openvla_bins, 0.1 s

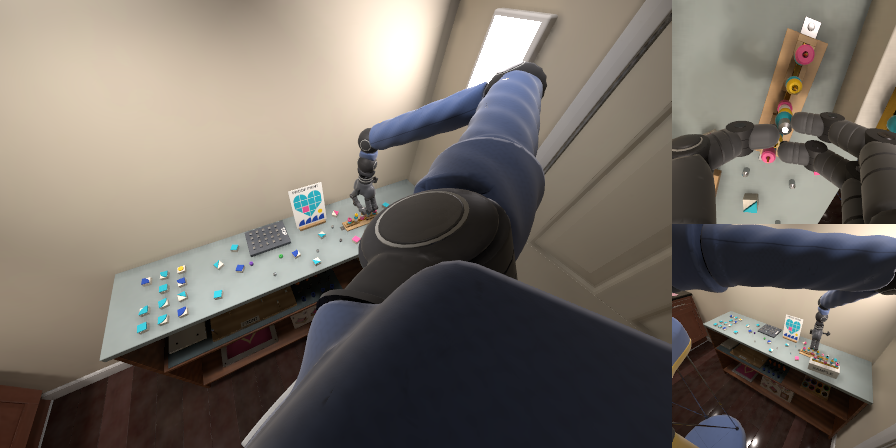R 126 -69 1118, 0 67 75, 65 56 -51, 4, tips 0 -16 159, 15 16 160, -15 5 155. Base. Head -58 48. Camera 879, 0 -66 -75

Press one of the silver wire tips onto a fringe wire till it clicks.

127 127 125 128 128 128 32 128 127 128 128 129 128 128 132 129 128 128 128 128 128
